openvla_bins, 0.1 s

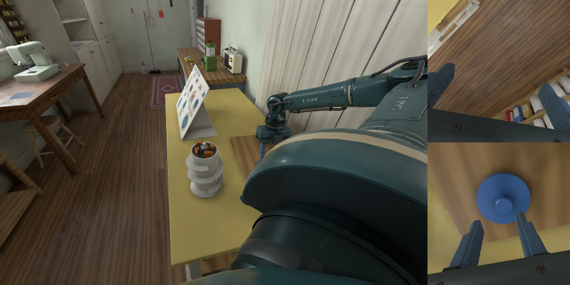R 213 48 674, 1 84 54, 99 -6 9, 42. L -342 -60 75, 0 79 62, -64 47 -60, 110. Base. Head -50 38. Camera 1343, 0 -79 -62

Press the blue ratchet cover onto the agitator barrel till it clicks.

129 131 131 128 128 128 98 128 128 128 128 128 128 255 128 128 128 128 128
